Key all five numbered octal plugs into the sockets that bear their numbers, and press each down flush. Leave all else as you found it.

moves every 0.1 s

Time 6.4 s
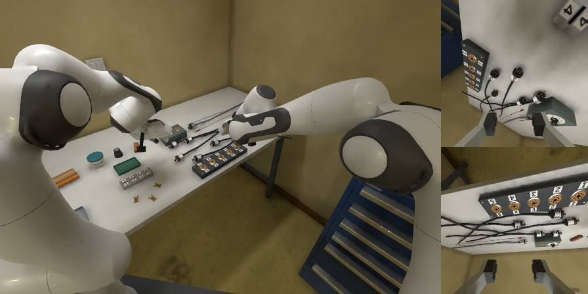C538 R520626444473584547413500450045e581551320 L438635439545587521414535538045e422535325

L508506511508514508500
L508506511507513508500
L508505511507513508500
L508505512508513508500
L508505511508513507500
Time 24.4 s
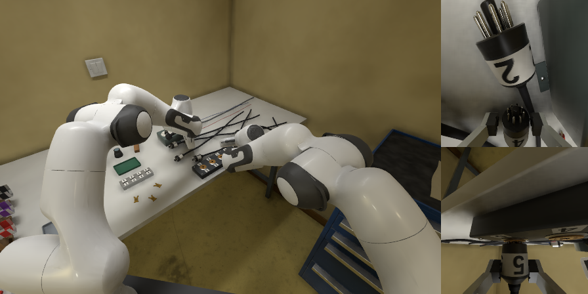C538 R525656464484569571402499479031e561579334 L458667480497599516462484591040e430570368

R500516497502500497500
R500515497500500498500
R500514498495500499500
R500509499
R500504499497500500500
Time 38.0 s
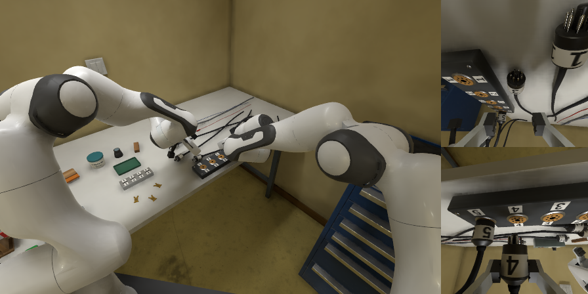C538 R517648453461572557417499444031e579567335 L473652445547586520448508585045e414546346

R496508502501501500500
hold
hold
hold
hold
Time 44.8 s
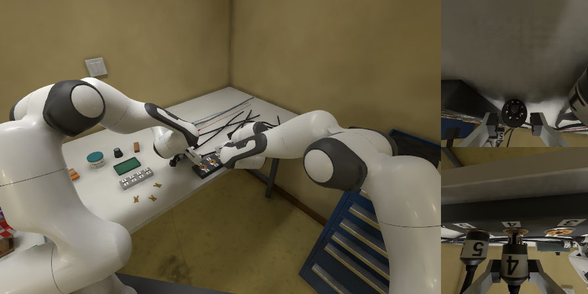C538 R515654455464570561415502447031e574571336 L474666445547586520448509585040e413553353

R499504500500498500500 L501507500
R500503500500495500500 L500502500
R501503500500498500500 L500500500
R501502500500502500500
hold
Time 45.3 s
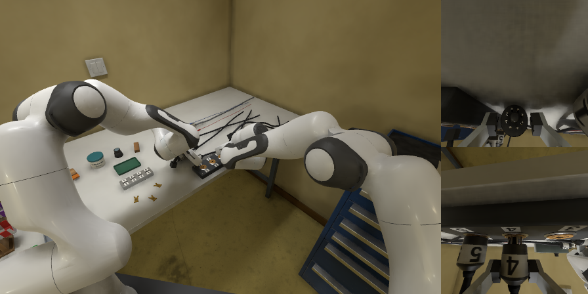C538 R514655455463570561416503446031e576572337 L474667445547586520448508585040e413554355

R501502500500501500500 L500500500
hold
hold
R500505500500500499500 L500500500498500503500
R500509500500499499500 L500501500495500507500
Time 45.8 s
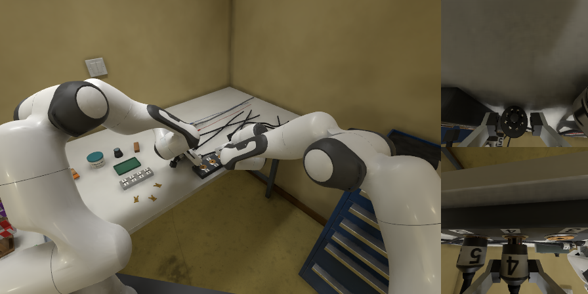C538 R514655455463570561416503446031e575573337 L474667445544588518447509585040e414553355

R501511500 L501501500493501511500
R501513499 L500501500492502513500
R501513498501500499500 L500500500491502514500
R501514498502500499500 L500501500491501515500
R501515499497500500500 L499501500492501514500
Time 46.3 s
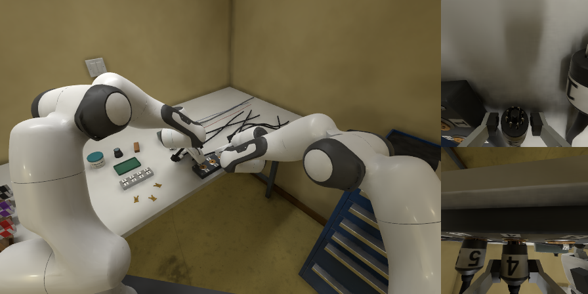C538 R514656455462568563416504445031e575574338 L474668444521598502447509585040e427552354

R501516500493500500500 L499500500493501512500
R501515499498500499500 L499501500495501509500
R501515497504500499500 L501501500497501506500
R501516498499500499500 L500501500498500503500
R501516500493500499500
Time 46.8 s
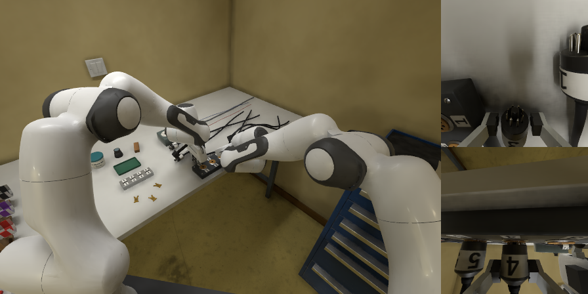C538 R514657455462569561416502445031e576574339 L474668444509600495447509584040e431553355

R501516499497500498500
R502516497503500498500
R502516498500500498500
R502514499495500498500
R501509500
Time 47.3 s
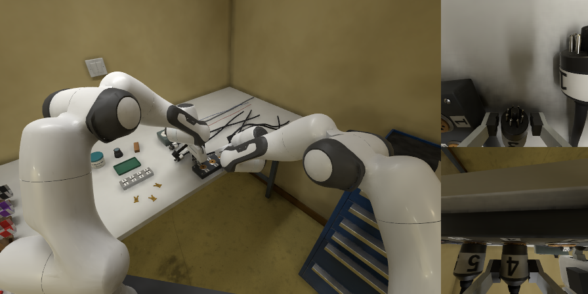C538 R514657455462570561417503445031e576574338 L474668444509600495447509584040e431553355

R501503500498501499500
R501501500
R501499500
R501499500500500500500
hold
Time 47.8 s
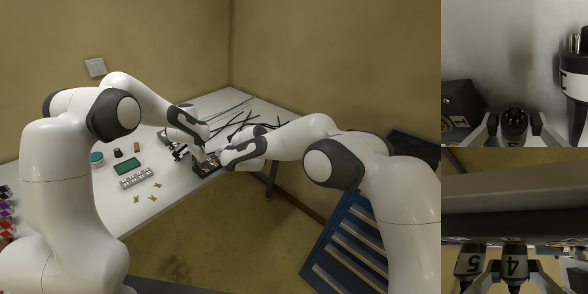C538 R514657455463570561416503445031e575574338 L474668444509600495447509584040e431553354

hold
R501498500500500500511 L500500500500500500460
hold
hold
hold
hold
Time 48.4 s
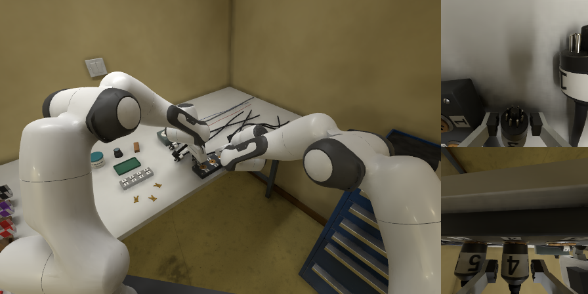C538 R515657455463570561416503445042e575574338 L474668444509600495447509584032e431553354

R499500499
R500500498 L500498500
R504491492 L500489500
R509481486 L501478500500500499500
R509472480497501502500 L503470500500500495500
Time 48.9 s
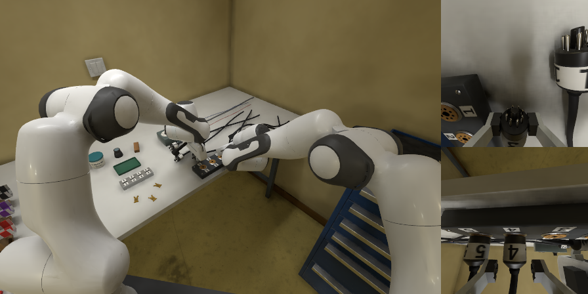C538 R516653451463570561416503445042e577568335 L474663444509599495447509584031e431551352

R506471479493502504503 L505470501500500490500
R497474487490504507500 L505474501501499486500
R489481496487505509500 L507478501501498483500
R485485500485505509500 L507481502500499483500
R485483501485505509500 L507481501500499483500
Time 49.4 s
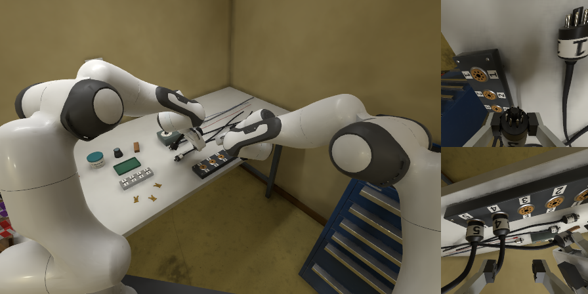C538 R514640446457575550413481454045e581559329 L477649444534594496450522584031e425547347

R485482499486505510500 L507480501501498483500
R486483499486505510500 L507481501501498483500
R486484500486505509500 L508481501500499483500
R485484500487505509500 L507481501500499483500
R485484500487505510500 L506482501501499485500
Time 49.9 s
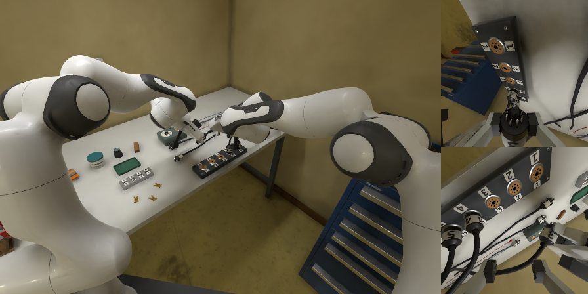C538 R505631445447578534416454472045e581559329 L482639445561579498457536583031e420545344

R487483500487505510500 L505485501501499487500
R486484500486505510500 L503489501500499490500
R485484500487505510500 L502493500500500493500
R487486500488504509500 L501496500
R490487501490504507500 L501499500500500499500
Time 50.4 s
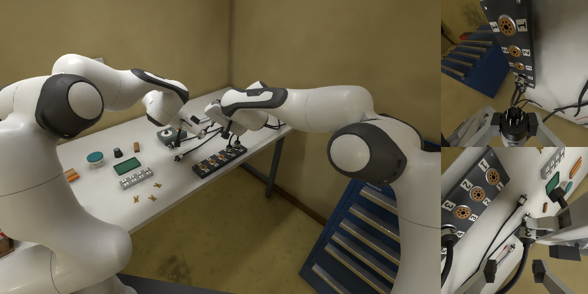C538 R498622445435573521424435495045e581562332 L483633445573568498462542583031e418544344

R491490501492503506500
R493493500495501504500
R497497500498501502500
hold
hold
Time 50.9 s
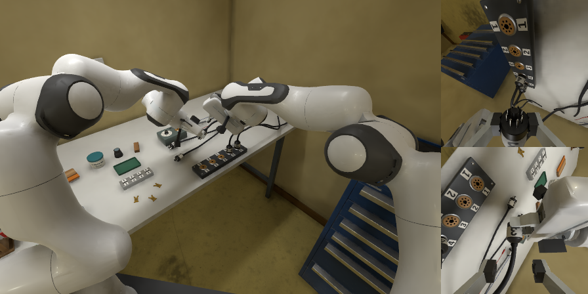C538 R495619446431571517429430503045e581563333 L483633445573568499462542582031e418544344

hold
R493507502500500501500 L500499500501500499500
R484516503499501501500
R478523504
R479521505
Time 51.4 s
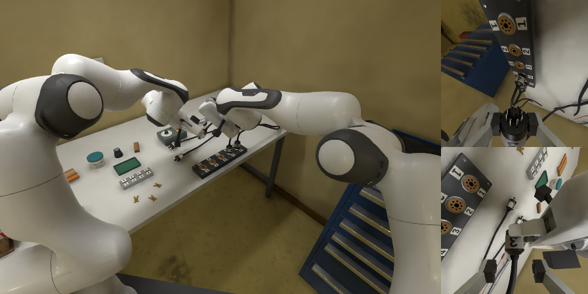C538 R489625447431570517429430505045e577569335 L483633445573568499462542583031e418544344

R483517504 L500500500500500500500
R488513503500501501500
R493506502
hold
hold
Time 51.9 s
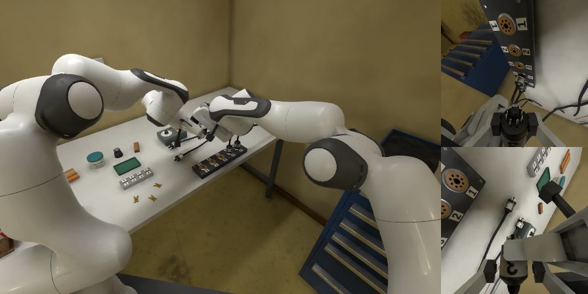C538 R483630448431570517430429505045e574575338 L483633445573568499462542583031e418544344

R500501499500500500460
R500501500500500500460
R500500500500500500460
hold
R500500500500500500465
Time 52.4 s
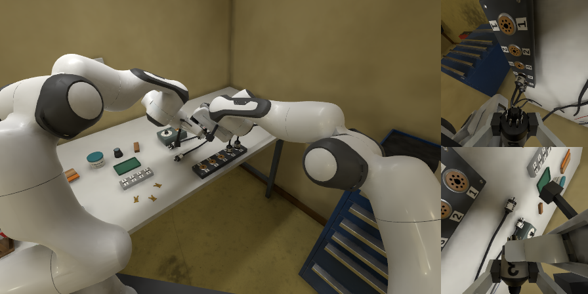C538 R483631448431570517430429505031e574575338 L483633445573568499462542583031e418544344

hold
L500500500500500500510
L500500500500500500508
hold
hold
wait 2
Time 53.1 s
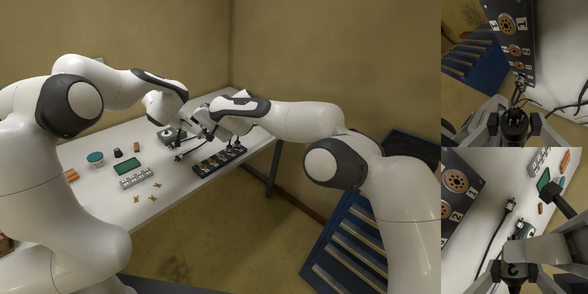C538 R483630448431570517430429505031e574575338 L483633445573568499462542583039e418544344

R500500500501499500500 L500500499499501499500
R500497499506496503500 L500498498496505495500
R500495498511493506500 L500496497494509491500
R500494497513491507500 L500496497493510489500
R499494496512490507500e511497502 L501495496492511488500
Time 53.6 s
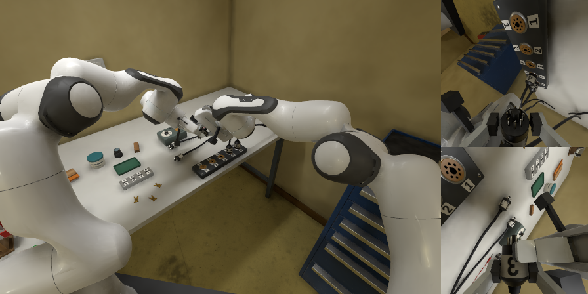C538 R483629447423560520437424485031e578573338 L484631443580557483480554582039e414548348

R500494497512490507500 L500495497492512488500
R500495498512490507500 L499495497492512489500
R501495497512490507500 L501495496492512489500
R500494497512490507500 L500495496492512489500
R500494497512490507500 L499496497492512489500
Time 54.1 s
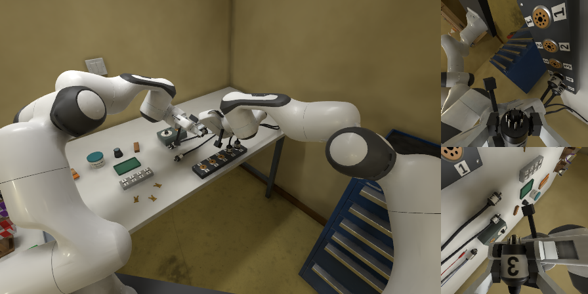C538 R483625446412545516453424455031e585574341 L484628441583535457510566574039e408559359

R500495496512490506500 L499496497493512489500
R500495496512489506500 L501496496493512489500
R500494496512488506500 L500495496492512489500
R500495497511489506500 L499495497492513489500
R500495496511489506500 L500495497493513489500
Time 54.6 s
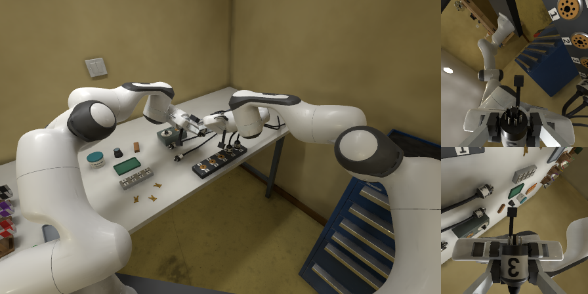C538 R482622443405532506473433430031e591578344 L484626439575512435540570559039e406575369

R500495497512489506500 L500495497493513490500
R501495497512489506500 L500495497493514490500
R501495496511488506500 L500495497493514490500
R501496496510489505500 L500497497493513491500
R500498497506493503500 L499499498496508494500
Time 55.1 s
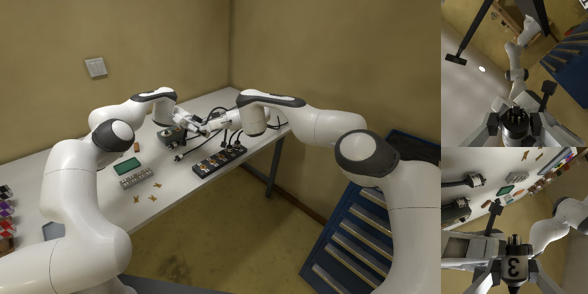C538 R483620441403523491496449414031e594585346 L483623438558492419563568538039e412595377

R499498499
hold
L501501499499500500461
hold
R500500500501500500500 L500499500
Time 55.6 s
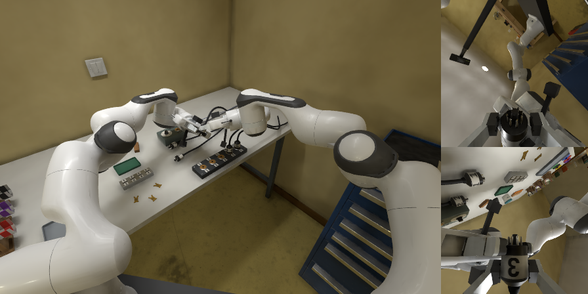C538 R483619441403522491497449414031e594585347 L483623437557491418564567537039e413598378

hold
hold
hold
R500500500500500500510
R500500500500500500508
hold
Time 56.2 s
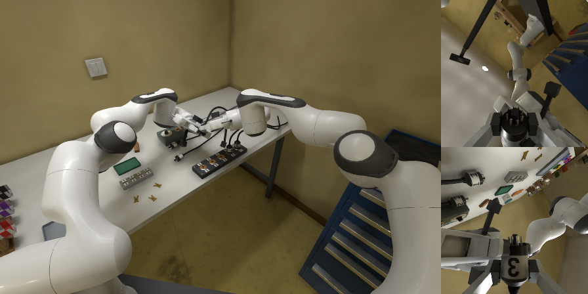C538 R483619441403522491497449414041e594585347 L483623437557490418564567537031e413598378

hold
R499500500499501499500 L500500500501500500500
R499500500496505497500 L501500500504495503500
R499500500493510494500 L501501500508490506500
R500499500492512492500 L500500500510487508500
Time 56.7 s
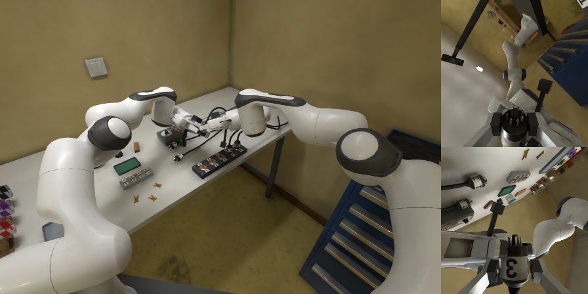C538 R483620442403526497487444418039e594582346 L484623438563497423559567545031e410590376

R500501501491513492500 L501500501510487508500
R500502501491513492500 L500501501510487508500
R500500500491512492500 L500500501510487508500
R500500501491513493500 L500500501510487508500
R500501501492513493500 L500500501510487508500
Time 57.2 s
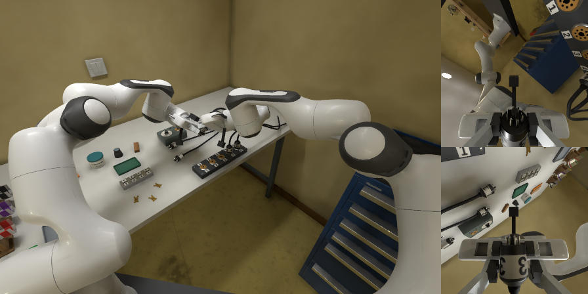C538 R483620442410540515460434436039e590572341 L484624438579520442535564569031e405568365

R500501500492512492500 L500500501510487507500
R500500500491512492500 L500500501510487507500
R500501500491513492500 L500500501510487508500
R501501501492513492500 L500500501509487508500
R501500501492512492500 L500500501509487507500
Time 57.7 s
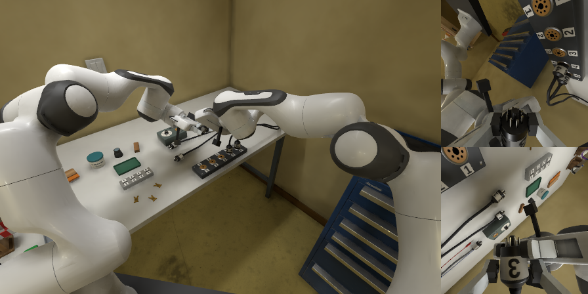C538 R483620442422556527438432460039e582565335 L484624439586539468507553584031e408552352

R501501500491512492500 L500500501510487507500
R500501500491513492500 L500500501510487507500
R500500500492513492500 L500500501509487508500
R500501500492512493500 L500501501509488508500
R500500500492511493500 L501500500509489507500
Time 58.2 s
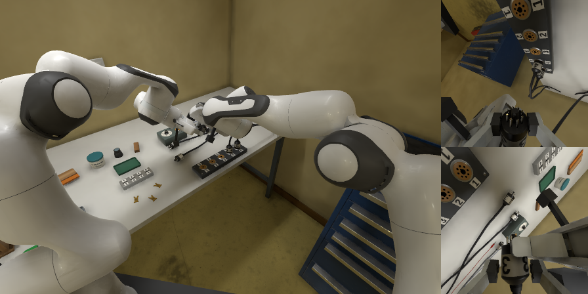C538 R484621442436570532424437486039e573562329 L484625439584553495482538590031e415541338

R500500500495507495500 L501499500506493504500
hold
L500500501500500500500
R501501500501500500461
R500500500
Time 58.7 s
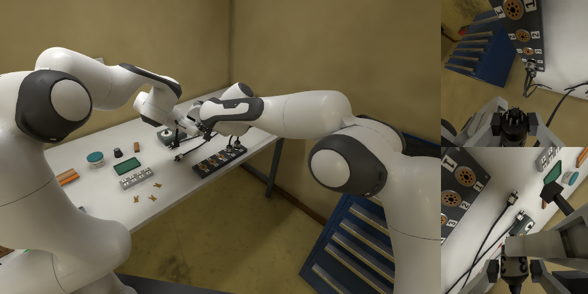C538 R484621442443575534420440497039e570562327 L484625439582558505472531591031e418539335

hold
hold
L501500499500500500514
hold
hold
hold
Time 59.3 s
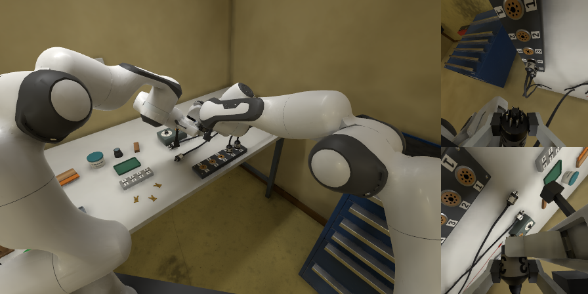C538 R484621442443575534420440496032e570562327 L484625439581558506472531591032e418539335

L500500500
hold
L498499500
L491493499
R501500500 L481488500
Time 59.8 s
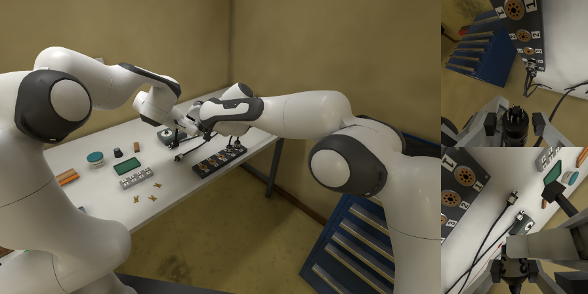C538 R483621442443575533420440497031e570562327 L482624439582558505472531591045e418538334

R505503500503498497500 L469486503501498502500
R510508500506496494500 L462490507500497505500
R515511500509494493500 L462501512500495509500
R517512501511492491500 L465515519500492512500
R519515500512492490500 L468521521500492514500
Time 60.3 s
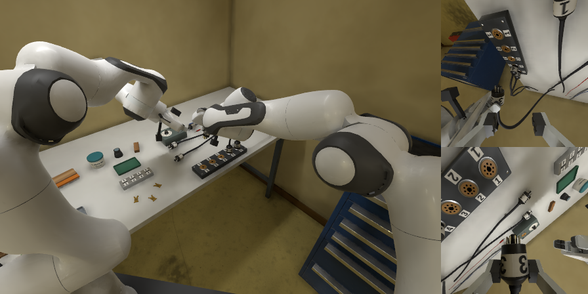C538 R490625443448576538415451481031e572560327 L463622445573567513461526588045e417537331

R518515500512492490500 L468521522500491514500
R519514500512492489500 L467520522500491514500
R520514501512493489500 L468520522500491515500
R519515500512493490500 L468520521501491515500
R519515501512492490500 L469520521501492514500
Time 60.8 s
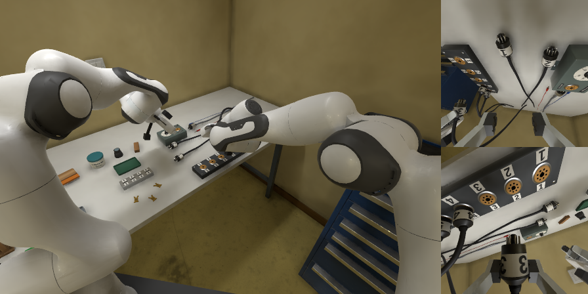C538 R500634442457576549412476459031e574558326 L445633457549584523441513580045e414541338

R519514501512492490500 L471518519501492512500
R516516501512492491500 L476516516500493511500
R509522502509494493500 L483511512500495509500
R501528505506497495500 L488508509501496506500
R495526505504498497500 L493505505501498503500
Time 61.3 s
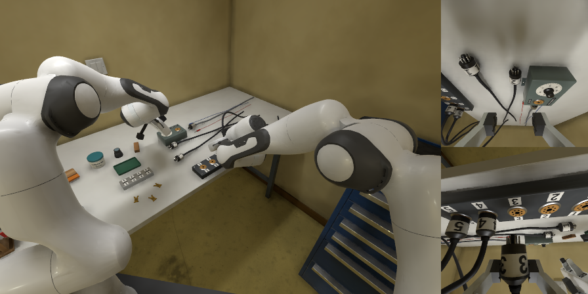C538 R507645444461572557416498445031e574562329 L433640465531591528432501573045e413545345

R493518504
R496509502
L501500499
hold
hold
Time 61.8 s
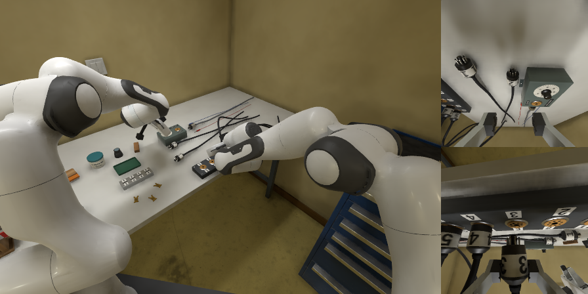C538 R505650445462572558417500445031e572566331 L432641465530591528431500573045e414545345

hold
R500500500
hold
hold
R499504500499500502500
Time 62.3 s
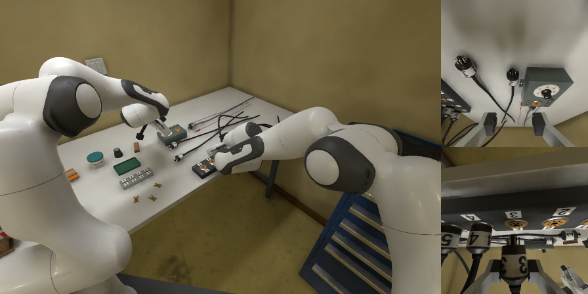C538 R505650445462572558417500445031e572566331 L432641465530591528431500573045e414545345

R498507500497501504500
R499508501498502503500
R497506501
R497506500500501500500
R500505500
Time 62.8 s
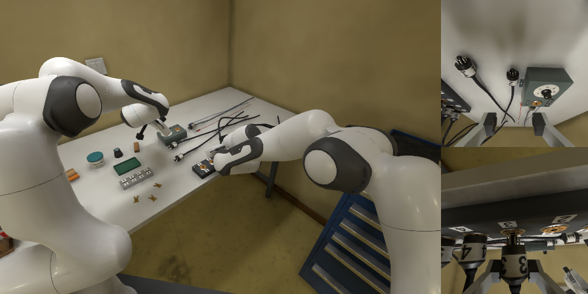C538 R504654445460572557415495447031e572569333 L432641465530591528431500573045e414545345

R500504500501498500500
R500503500500495500500
R500504500500498500500
R500502500500502501500
hold
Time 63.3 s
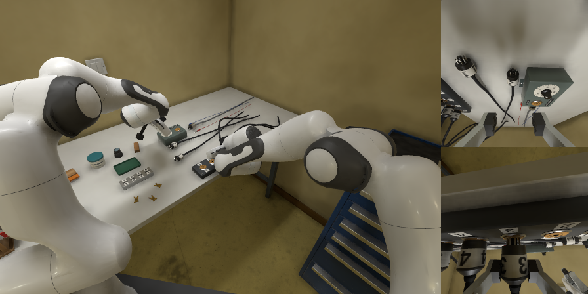C538 R504655445459572556416495445031e573570334 L432641465530591528431500573045e414545345

R500502500500501500500 L500500501
hold
hold
R500506500500500500500
R500509499
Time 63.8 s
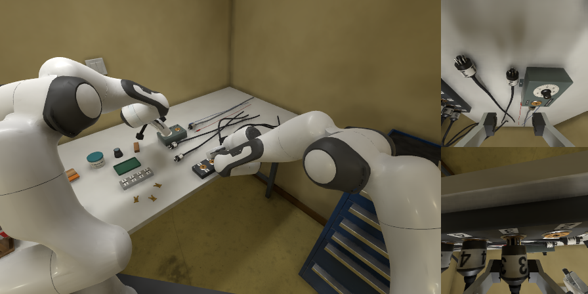C538 R504655445459572557416495446031e573570335 L432641465530591528431500573045e414546345

R500511499
R500513499
R500514498501499500500
R500515498
R500516499497500499500
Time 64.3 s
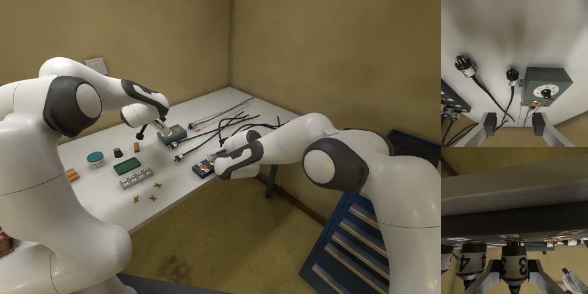C538 R504656445459569559416496445031e573571335 L432641465530591528431500573045e413546345

R500516499494500499500
R500516498497499500500
R501516497502500500500
R500517498498500499500
R500517499493500498500
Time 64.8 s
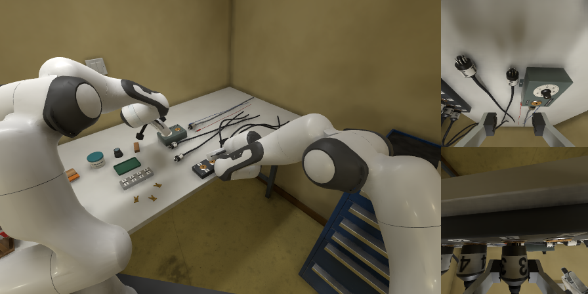C538 R504657445458570559416496445031e573571336 L432641465530591528431500573045e414546345

R500517498497500499500
R501517497502500500500
R500517498499500499500
R500516499494500498500
R500509499
